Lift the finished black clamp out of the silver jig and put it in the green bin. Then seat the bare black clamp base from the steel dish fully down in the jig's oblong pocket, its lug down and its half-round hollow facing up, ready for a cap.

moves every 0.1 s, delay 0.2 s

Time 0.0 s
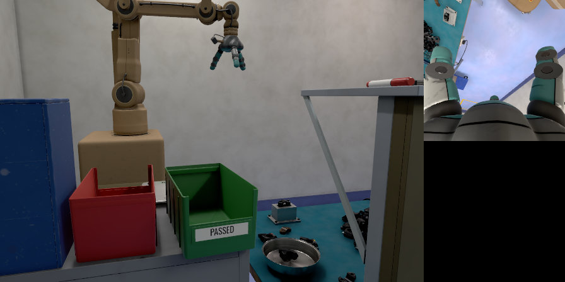C509 R520469574500600500475500597133t500420620i570540620m430540620e411408581

hold
R500501500
R500505500e500506500
R500511500e500512500
R500516500e500518500
R500520500e500520500
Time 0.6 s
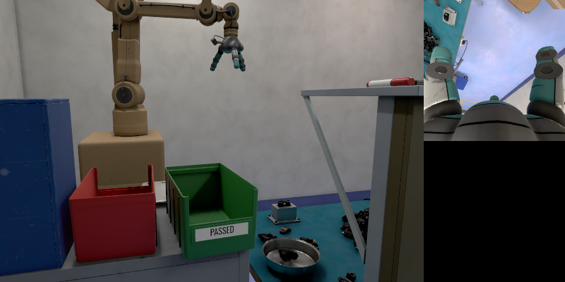C509 R520472574500600500475500597133t500420620i570540620m430540620e412411581

R500525500e500521500
R500525500e500520500
R499522500e500520500
R499520500e500520500
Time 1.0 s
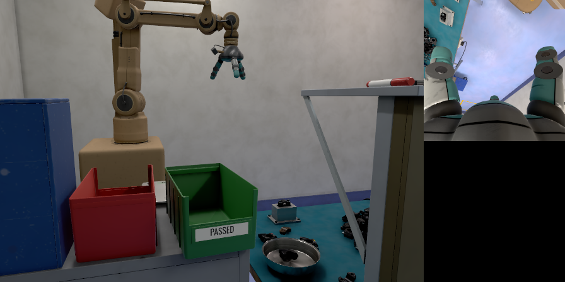C509 R520482574500600500475500597133t500420620i570540620m430540620e412420581

R500519500e500520500
R500519500e500520500
R500520500e500520500
R500519500e500520500
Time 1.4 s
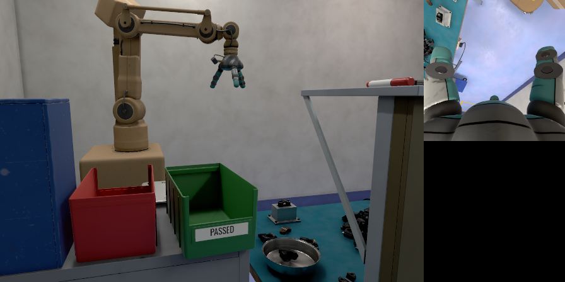C509 R520491574500600500475500597133t500420620i570540620m430540620e412428581

R500520500e500520500
R500519500e500520500
R499519500e500520500
R499519500e500520500
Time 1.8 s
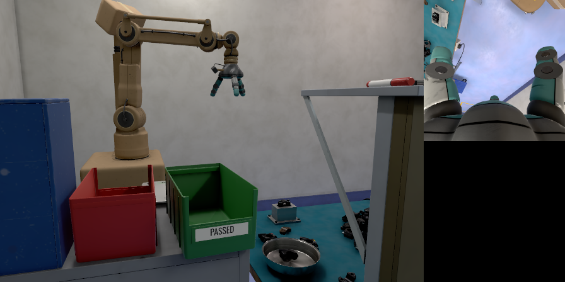C509 R520500574500600500475500597133t500420620i570540620m430540620e412437581

R500519500e500520500
R500519500e500520500
R500520500e500520500
R500520500e500520500
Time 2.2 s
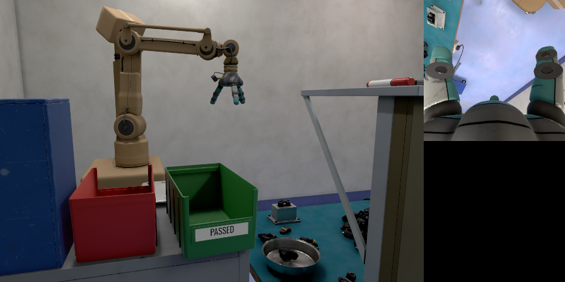C509 R520509574500600500475500597133t500420620i570540620m430540620e412446581

R500519500e500520500
R500516500e500520500
R500511500e499519500
R500506500e499511500
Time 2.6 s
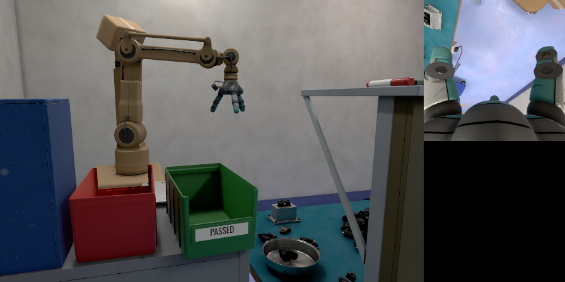C509 R520517574500600500475500597133t500420620i570540620m430540620e412455581

hold
hold
hold
hold
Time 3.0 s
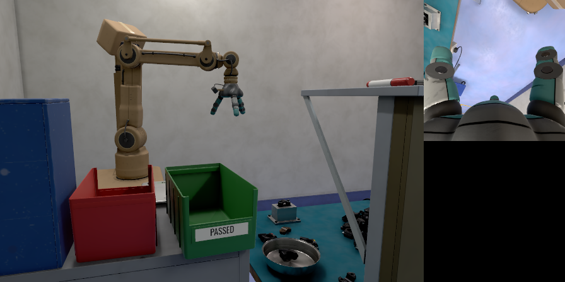C509 R520518574500600500475500597133t500420620i570540620m430540620e412458581

hold
R503505493500504500500t500503500i497498500m503498500
R508511486500509500500t500507500i494497500m506497500
R513517478500513500500t500510500i492495500m508495500
R516521473500516500500t500511499i491495499m509495499
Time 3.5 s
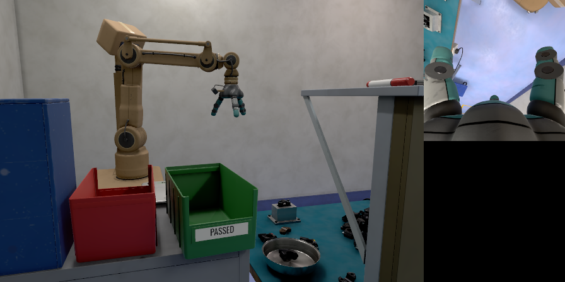C509 R522521572500600500482500598133t500423620i566538620m434538620e414458581

R518522472500518500500t500511499i491495499m509495499
R518522471500519500500t500511499i491495499m509495499
R518523471499519500500t500511500i491495500m509495500
R518523471499519500500t500511500i490494500m510494500
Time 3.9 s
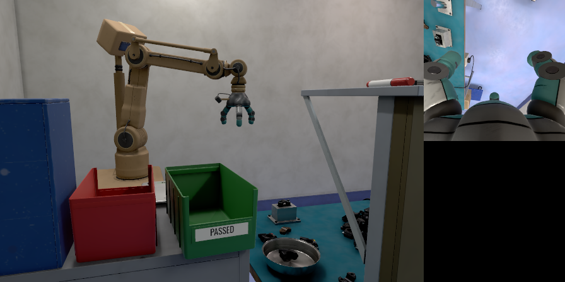C509 R529530559500600500508500600108t500436619i556532620m444532620e424459578

R518522471500518500500t500511500i490494500m510494500
R517522470500518500500t500512500i490494500m510494500
R517523471499519500500t500512500i490494500m510494500
R518523472499518499500t500512500i490494500m510494500
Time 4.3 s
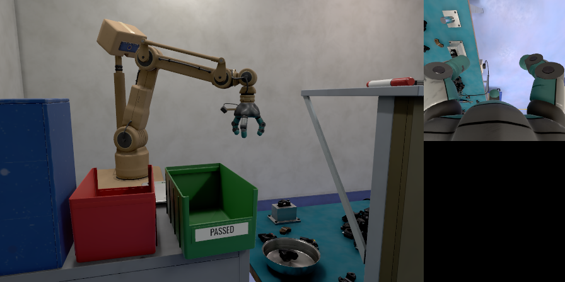C509 R537540546500600500536500593083t500449619i545526620m455526620e436463574

R518522471500518499500t500511500i490494500m510494500
R518522471500519500500t500502499i496498499m504498499
R518523471500519500500t500509497i488493496m512493496
R518524471500518500500t500502500i498499500m502499500
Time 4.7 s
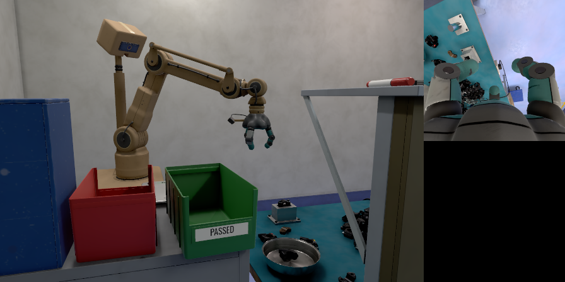C509 R546551534500600500561500579059t500461619i535520620m465520620e447468568

R517526471499518500500t500500501
R517528471499518500500t500506498i492495497m508495497
R518530471500518500500t500499501i500500501m500500501
R518532471500518500500t500503500i496498499m504498499
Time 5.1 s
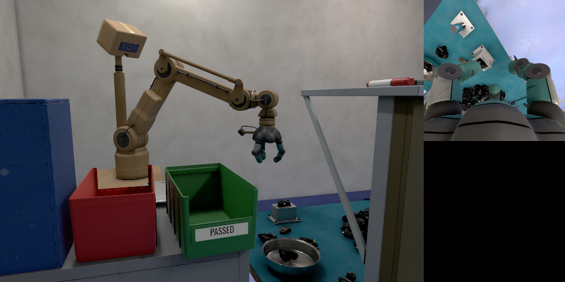C509 R554562521500600500581500559051t500464619i531518619m469518619e459477560

R517534472500518499500t500497502i503502502m497502502
R515535474500517499500
R512529479499513500500
R509521486499509500500
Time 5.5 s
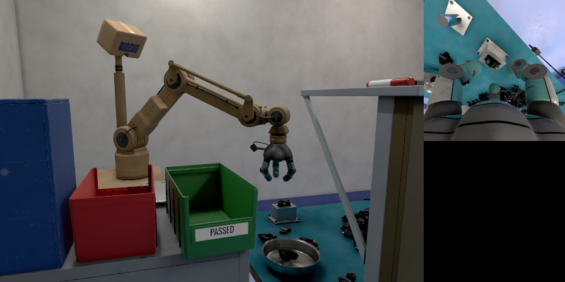C509 R561577509500600501594500535049t500465619i530517619m470517619e469489552

R505513492500506500500
R503508495500504500500
R502505497
R501503498
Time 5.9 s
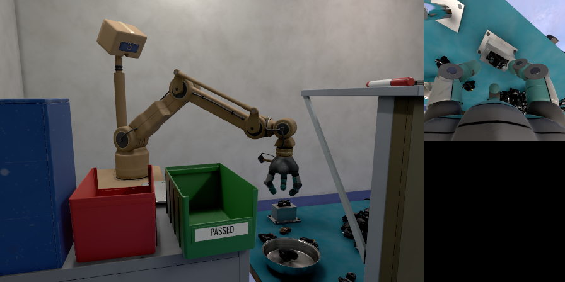C509 R564584504500600500597500525051t500464620i531518620m469518620e473495549

hold
hold
hold
R500499500500501500500
hold
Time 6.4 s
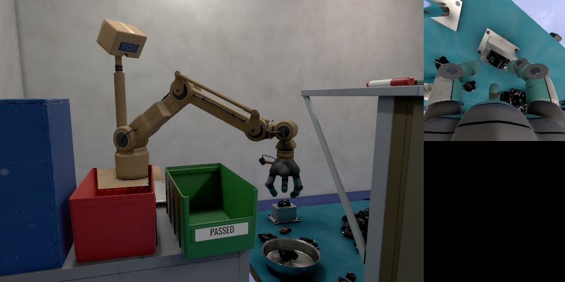C509 R565585504500600500597500525051t500464620i531518620m469518620e474496549

hold
R497510502t500502500i498499500m502499500
R495519504500499500500t500502499i498499499m502499499
R497518504t500508497i491495496m509495496
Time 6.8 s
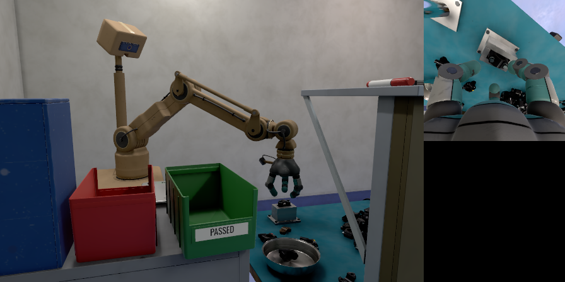C509 R564587504500600500597500524051t500464620i531518620m469518620e474496548

R499513502t500503500i498499500m502499500
R499508500t500504499i495497498m505497498
R499506500t500498502i502501502m498501502
R500504500t500499501
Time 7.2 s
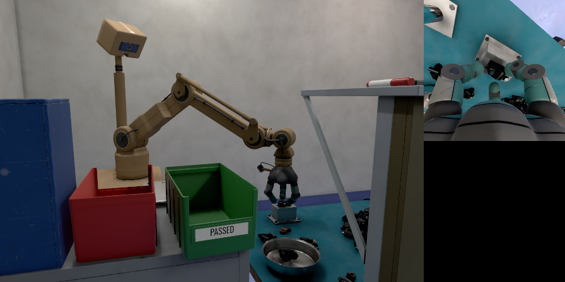C509 R563593505500600500597500525041t500469619i527515618m473515618e475498548

R500502500
hold
hold
R500500500
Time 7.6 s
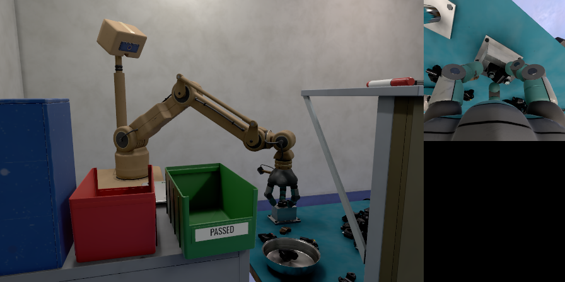C509 R563595505500600500597500525044t500468620i528516620m472516620e475499548

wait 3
Rt500504500i497498500m503498500
Rt500505500i495497500m505497500
Rt500505500
Rt500505500i495497500m505497500
Rt500505500i495497500m505497500
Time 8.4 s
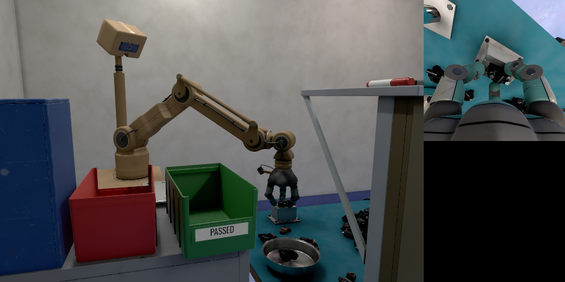C509 R563595505500600500597500525036t500472620i525514620m475514620e475499548

Rt500506500i495497500m505497500
Rt500506500i494497501m506497501
Rt500506499i493496502m507496502
Rt500500499i496498501m507496501
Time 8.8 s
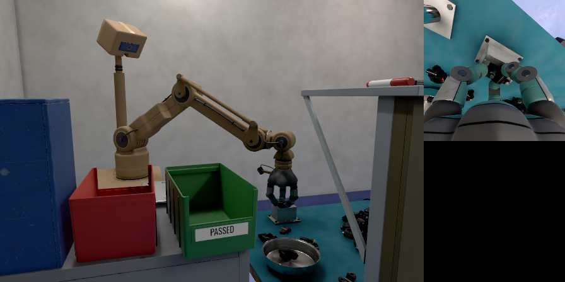C509 R563595505500600500597500525025t500478620i520512621m480512621e475499548

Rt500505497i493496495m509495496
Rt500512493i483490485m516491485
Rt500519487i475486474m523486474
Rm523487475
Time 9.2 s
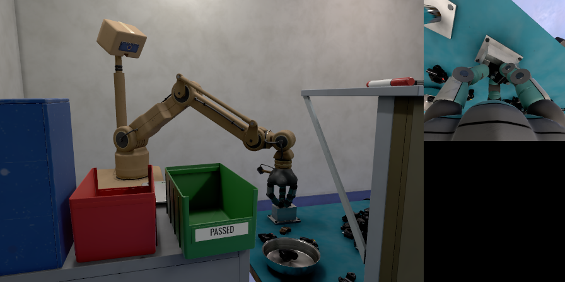C509 R563595505500600500597500525018t500480619i517510621m484509622e475499548

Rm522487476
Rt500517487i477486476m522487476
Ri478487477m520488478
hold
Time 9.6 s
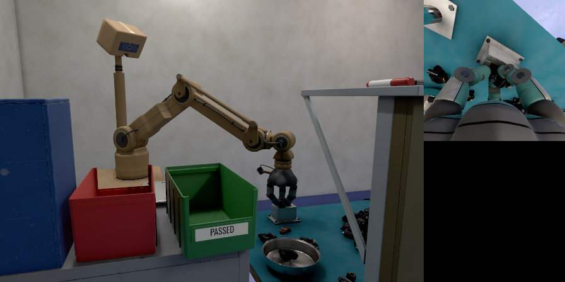C509 R563595505499600500597501525013t500482618i515509619m486508619e475499548

R501496501
R501492501
R501484501
R500476500t500516489i480487480m518489481
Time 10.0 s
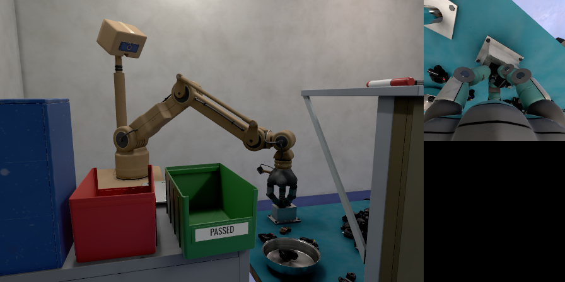C509 R563593505499600500597501525013t500482618i515509619m486508619e475498548

R497466496t500512492i485490486m514491487
R493457491t500514491i483488484m516490485
R486454483499500499500t500516489i481487481m518488482
R480458475t500518487i479486478m520487479
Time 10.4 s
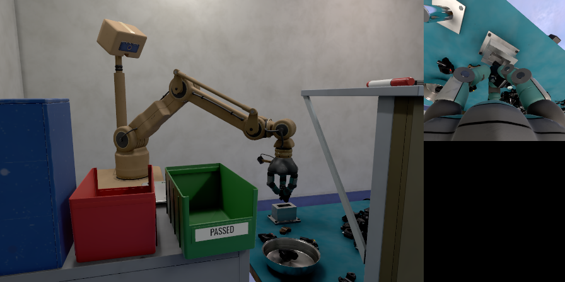C509 R562579503500600500597500525014t500481618i515509619m486508619e471492549

R476463470499499499500i479486478m520487479
R474466467498499500500i479486478m520487479
R473467467498499500500t500517487i479486478m520487479
R473468466i479486478m520487479
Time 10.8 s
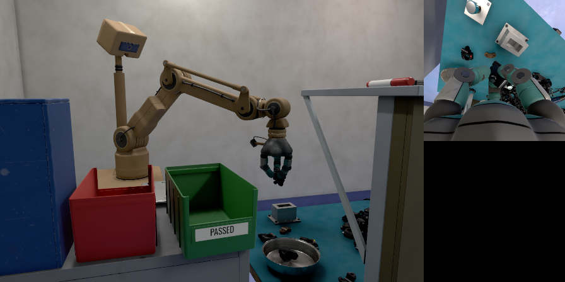C509 R552562490501600498597500526014t500482618i515509619m486508619e462485547

R473468466498500499500i479486478m519487479
R474468466i479485477m519487479
R473468467498499500500i479485477m519487479
R473469466498499500500i479485477m519487479
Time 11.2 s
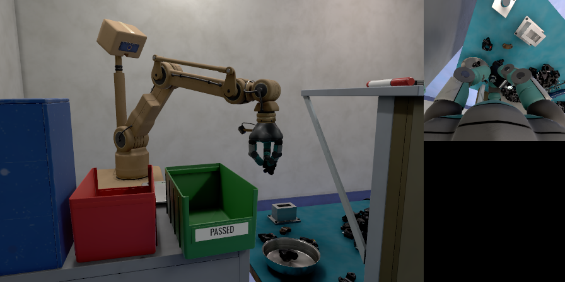C509 R541548475502600496597500526013t500482618i515509619m486508619e455481544

R473468466i479485477m519487479
R473468466498500499500i479485477m519487479
R473472465497499499500i479485477m519487479
R470477463i479485477m519487479
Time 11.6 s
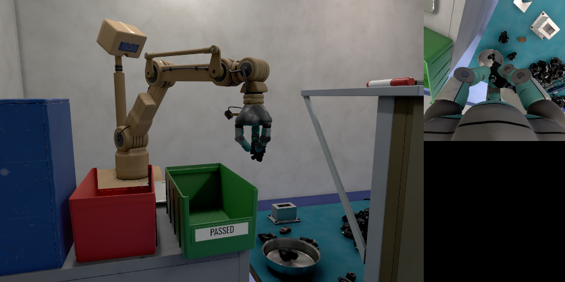C509 R529534460502600494596500527013t500482618i515509619m486508618e450480540

R469484461498499500500i479485477m519487479
R468492459i480485477m519486479
R468497458498500499500i480485477m519486479
R467499457497500499500i480485477m519486479
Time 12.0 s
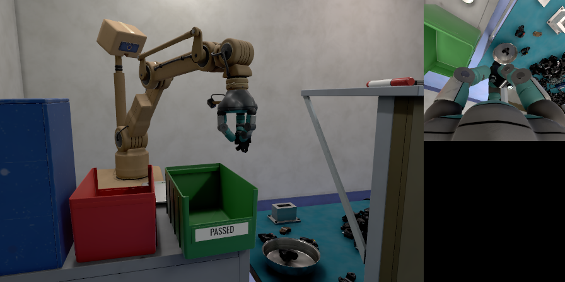C509 R516527443503600491596500529013t500482618i515509619m486508618e446483532

R468499460497499500500i480485478m519486480
R471500464498499500500i480484478m519486480
R476500470i480484478m519486480
R483500478498500499500i480484478m519486480
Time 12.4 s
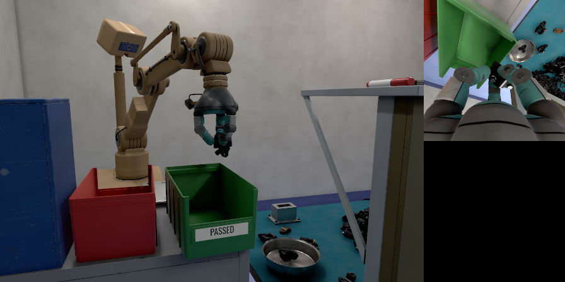C509 R502527425504599488596500530013t500482618i515509619m486508619e444490522

R489499487i480484477m519486479
R494499493i480484478m518486480
R496499495i480484478m518486480
R498500498i480484478m518486480
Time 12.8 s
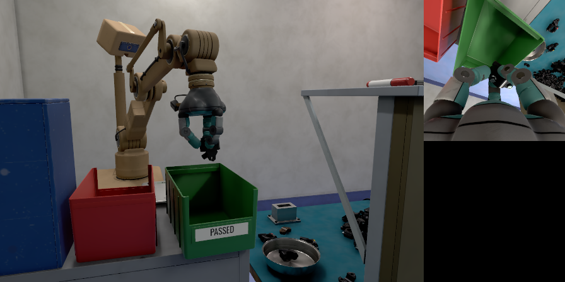C509 R497527418505599487595500530014t500482618i515509619m486508619e442494518

Ri480484478m518486480
Ri480484478m518486480
Ri480484478m518486480
Ri480484478m518486480
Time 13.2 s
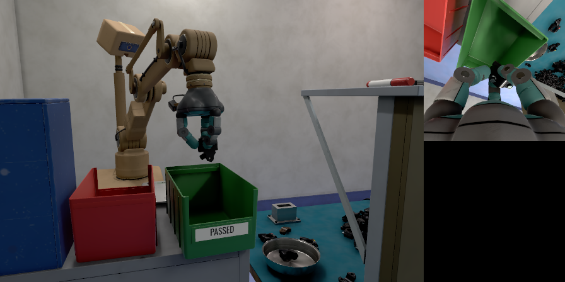C509 R496527417504599487595500530014t500482618i515509619m486508619e442494518

Ri480484478m518486480
Ri480484478m518486480
Ri480484478m518486480
R501504498500499500500i480484477m518486480
R503514494i480484477m518486480
R505526489500499500500i480484477m518486480
R506537485500498500500i480484477m518486480
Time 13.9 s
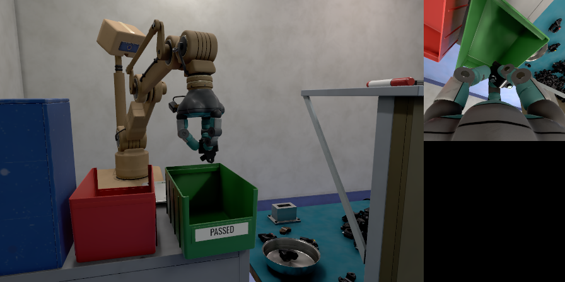C509 R497530416505599487595500530014t500482618i515509619m486508619e443495517

R507544483i480484477m517486480
R506547485t501518487i480484478m517486481
R505544488i480483478m517486481
R503538492i480483478m517486481
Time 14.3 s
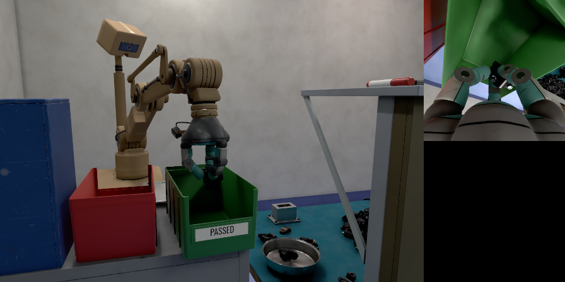C509 R500548409505599487595500532013t500482618i515509619m486508619e445504512

R502529494i481483477m517486481
R501519496i481483477m517486481
R500512498t501518486i481483477m517486481
R500507499t501514490i485485484m512488487
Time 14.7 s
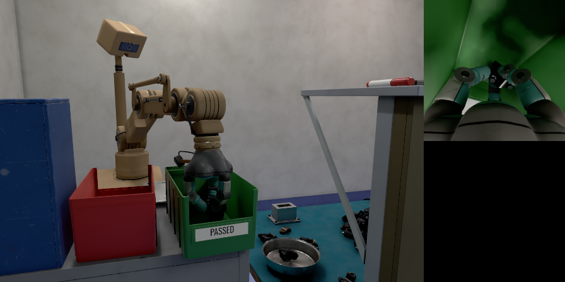C509 R501562406505599487595500532013t500482618i515509619m486508619e446509509

Rt501513491i487486486m510489489
R501501500t501514490i486485485m511488488
Rt501518487i484484483m513487486
R500501500t501519484i482484479m515486483
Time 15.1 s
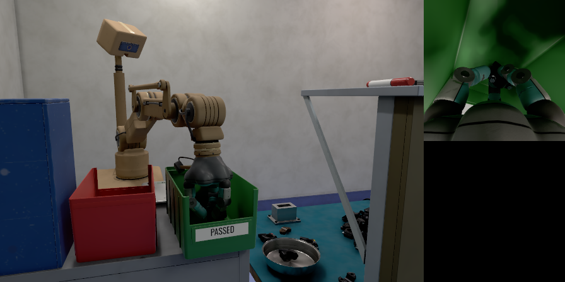C509 R501564406505599487595500532014t500481618i515509619m486508618e446510509

Ri481483478m516486482
R500500500t501518486i481483478m516486482
Ri481483478m516486483
Ri481483478m516486483
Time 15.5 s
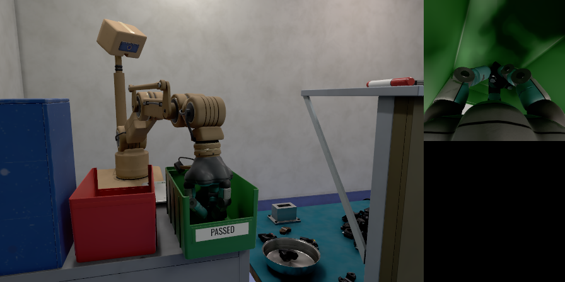C509 R501564406505599487595500532013t500482618i515509619m486508618e446510509

Ri481483478m516486483
Ri481483478m516486483
Ri481483478m516486483
Ri481483478m516486483
Ri481483478m516486483
Rt500513491i485487485m512491489
Rt500504497i495496496m504497497
Rt500499500i500500499m500500499
Ri501501499m499501499
hold
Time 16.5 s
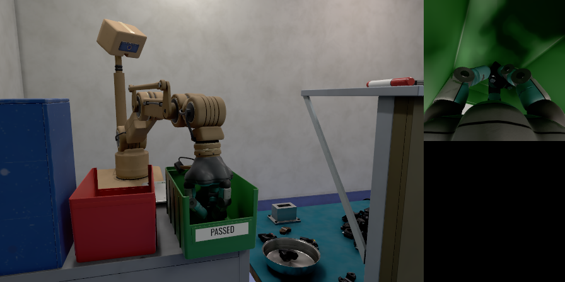C509 R501564406505599487595500532015t500480618i515509619m486508619e446510509

Rt500500499i501501499m499501499
Rt500497499i503502499m497502499
Rt500492500i508505500m491505500
Rt500487501i513507500m488507501
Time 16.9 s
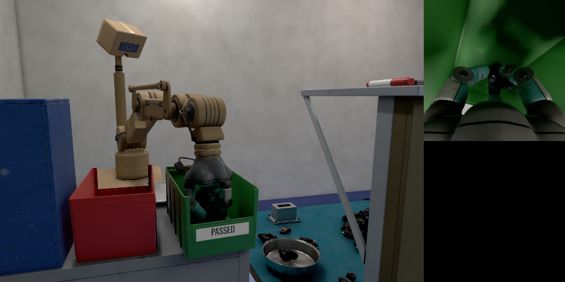C509 R501564406505599487595500532019t500479618i517510619m484509618e446510509

Rt500491501i510506501m490506502
Rt500495501i506503501
hold
hold
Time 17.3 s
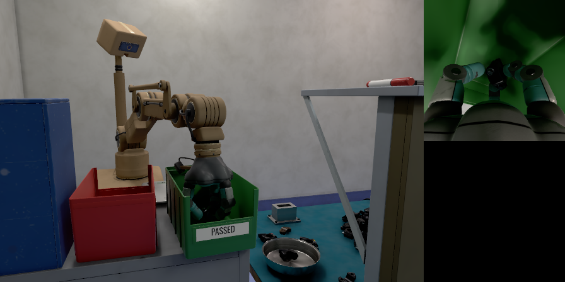C509 R501564406505599487595500532041t500468619i527516619m474515619e446510509

hold
R499493502t500497500i503501500m497502500
R498485505t500494500i506503500m494503500
R497473509t500491500i508505500m491505500
